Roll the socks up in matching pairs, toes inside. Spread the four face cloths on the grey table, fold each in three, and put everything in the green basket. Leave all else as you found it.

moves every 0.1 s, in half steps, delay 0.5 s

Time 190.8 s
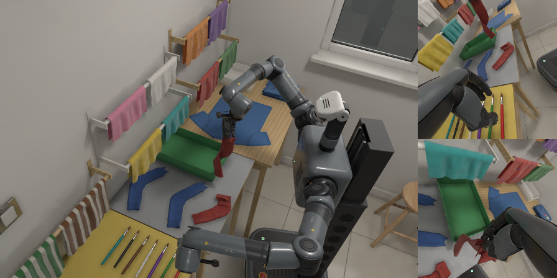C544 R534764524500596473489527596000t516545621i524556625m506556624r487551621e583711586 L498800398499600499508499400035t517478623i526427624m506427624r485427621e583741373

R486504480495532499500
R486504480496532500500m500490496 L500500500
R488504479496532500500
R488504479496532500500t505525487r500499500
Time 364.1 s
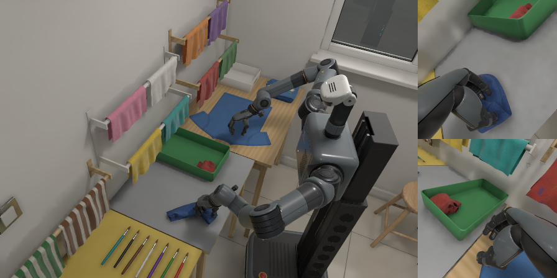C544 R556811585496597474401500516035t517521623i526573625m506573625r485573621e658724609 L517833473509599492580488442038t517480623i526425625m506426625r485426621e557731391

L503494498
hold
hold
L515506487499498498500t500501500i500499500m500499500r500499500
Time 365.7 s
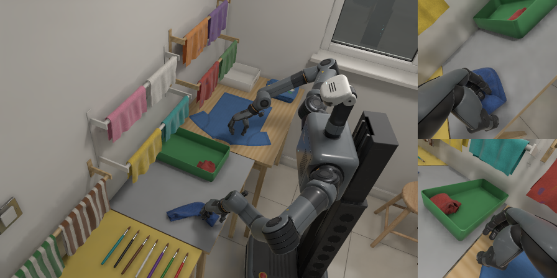C544 R556811585496597474401500516035t517521623i526573625m506573625r485573621e658724609 L525834466511599492582486444045t516484623i526423625m506422625r485422621e563730385

L533504476
L534504478m500499501
L528504481500500500500
L519504485505500509500
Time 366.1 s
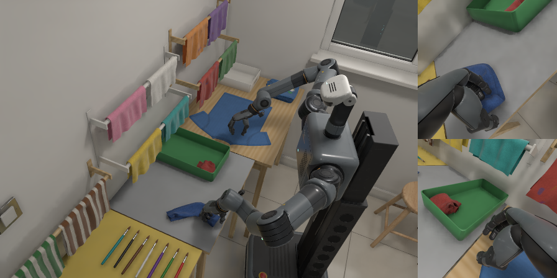C544 R556811585496597474401500516035t517521623i526573625m506573625r485573621e658724609 L526835465516598489581480445045t516484623i526423625m506423624r485422621e561729387

L516506488511500515500
L515508489513500518500m500499501
L513508490514500520500
L511510491515500519500
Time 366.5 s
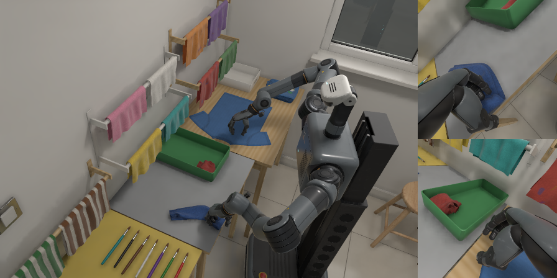C544 R556811585496597474401500516035t517521623i526573625m506573625r485573621e658724609 L533835460516598489581481445045t516484623i526423625m506423624r485422621e566729382

L509512492516500520500
L510512494515500521500e528524484
L509514495514500520500
L506514494515500519500
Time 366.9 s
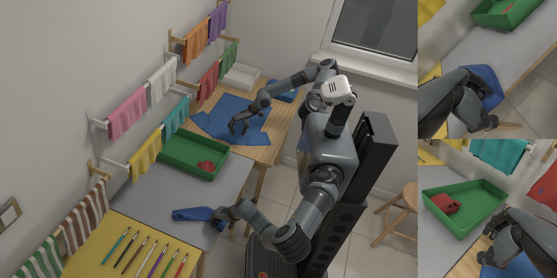C544 R556811585496597474401500516035t517521623i526573625m506573625r485573621e658724609 L535835459504600496583494444045t516484623i526422625m506422625r485422621e575735375

L504514495517500522500
L504516495518500524500m500501499
L504516495517500522500
L503516498517500522500
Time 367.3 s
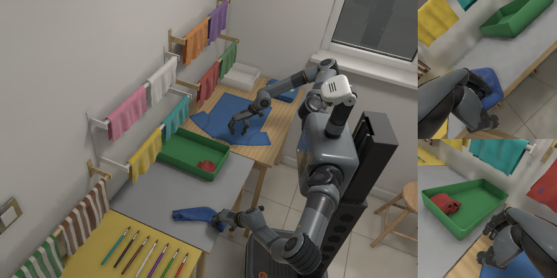C544 R556811585496597474401500516035t517521623i526573625m506573625r485573621e658724609 L537837458488599507582514444046t516484623i526422625m506421625r485422621e581740372

L503516498516500523500m500502500
L503516498516500523500
L501516497517500522500
L501514497518500524500
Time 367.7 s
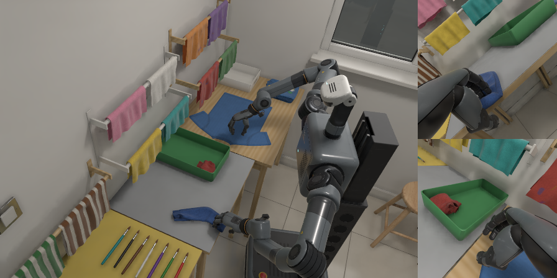C544 R556811585496597474401500516035t517521623i526573625m506573625r485573621e658724609 L537839457469593521577538448046t516484623i526422625m506421624r485422621e585746370

L502514499517500525500m500503501
L502512499516500523500e490538515
L502510499516500520500t500498500i500503500r500503500
L498506501510500513500t500496500i500505500m500506500r500505500
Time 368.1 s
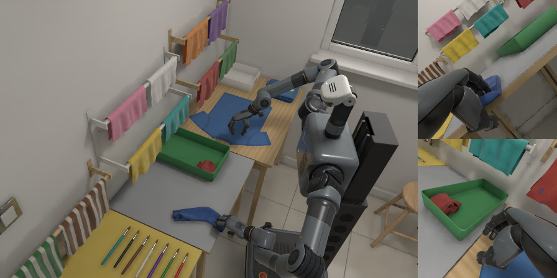C544 R556811585496597474401500516035t517521623i526573625m506573625r485573621e658724609 L537841458452582532568557454046t516484623i526422625m506421624r485422621e585753371

L497500502t500495500
L497494502i500505500m500506500r500505500
L497492502t500494500i499507500m500508500r500505500
L496488505499502498500t500491500i499510500m500506500r500505500
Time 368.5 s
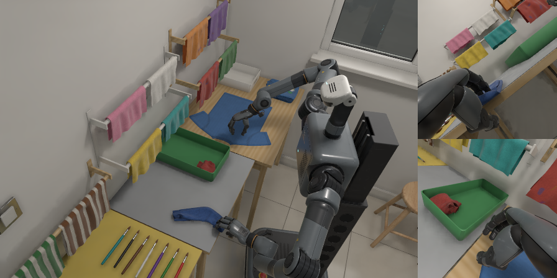C544 R556811585496597474401500516035t517521623i526573625m506573625r485573621e658724609 L536842458440569540557573461046t516484623i526422625m506422625r485422621e584761374

L495486503t500497500i500505500m500506499r500505500
L497490502t500497501i500505500m500506500r500505500
Lt501500500i500501500m500502500r500505500
Lt501493499i500505499m500502500r501506500
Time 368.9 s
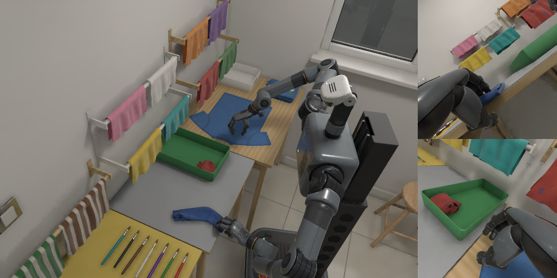C544 R556811585496597474401500516035t517521623i526573625m506573625r485573621e658724609 L535841458437565542554576463036t516479623i526427625m506426625r485427621e584761374

Lt500498500i500501500m500501500r500501500
Lt500496499i500503499m500502499r500503500
Lt500492498i500505499m500504499r500504500
Lt501488497i499507498m500505499r500505500
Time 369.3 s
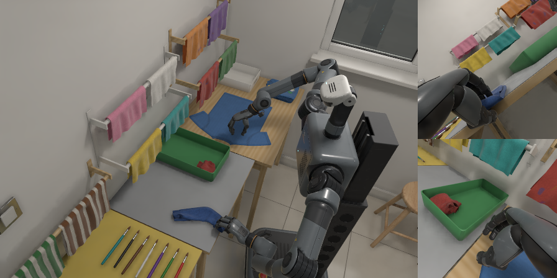C544 R556811585496597474401500516035t517521623i526573625m506573625r485573621e658724609 L535839459438566542554575463023t516474624i525434625m506434625r486434621e584760373

Lt501492498i500505499
Lt500497500r500503500
Lt500501500i500501500
L500500500r500502500
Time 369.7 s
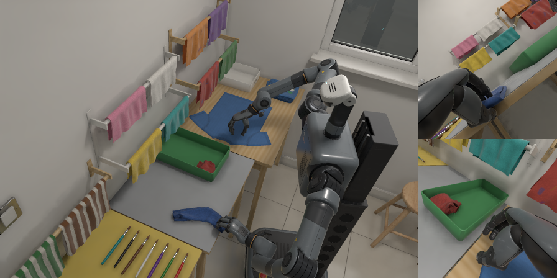C544 R556811585496597474401500516035t517521623i526573625m506573625r485573621e658724609 L535839459438566542554575463013t517467622i525439624m506436624r486439621e584760373

L500494500i500502500r500502499
L502488499504500502500t500498500
L502486499505500504500t500497500i500503500m500502500
L500488500503500505500t501495499i500503499r500501500
L500490500t501494499i500504499m500503500r500501500
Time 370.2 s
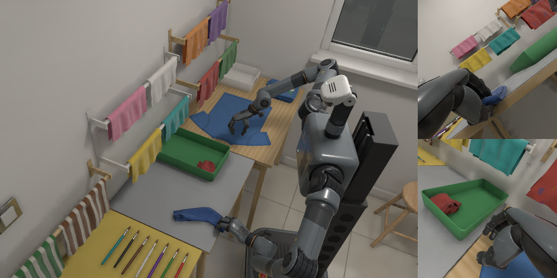C544 R556811585496597474401500516035t517521623i526573625m506573625r485573621e658724609 L535839459438566542554575463009t517465622i525440624m506438624r486442621e584760373

L500492500500500500500t501493498i500505499m500504499r500502500
L498494501t501492498i500505499
L498496501499500498500t501491497i499506498m500505498r500502500
Lt501489497i499507498r500502500
